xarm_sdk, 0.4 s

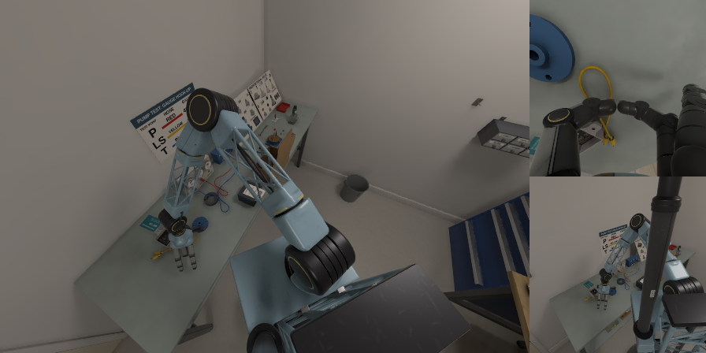R 402 450 39, -6 14 -99, -100 7 7, 1, tips 0 -14 158, 30 112 168, 0 10 159, -30 101 173. Base. Camera 9 176 986, 56 -23 -80, -38 -93 0
arm.set_servo_cartesian([401.6, 450.1, 39.4, 176.1, 8.0, -94.6])
arm.set_gripper_position(4)
arm.move_thumb(0.0, -14.3, 157.7)
arm.move_index(30.3, 111.6, 167.7)
arm.move_middle(0.0, 9.6, 159.3)
arm.move_ring(-30.3, 101.5, 173.1)
base.move(0.0, 0.0, 0.0)

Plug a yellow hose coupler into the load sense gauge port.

arm.set_servo_cartesian([405.1, 446.5, 35.7, 175.9, 0.8, -92.4])
arm.set_gripper_position(118)
arm.move_thumb(0.0, -23.6, 158.3)
arm.move_index(30.3, 124.0, 157.5)
arm.move_middle(0.0, 21.4, 160.1)
arm.move_ring(-30.3, 124.7, 156.8)
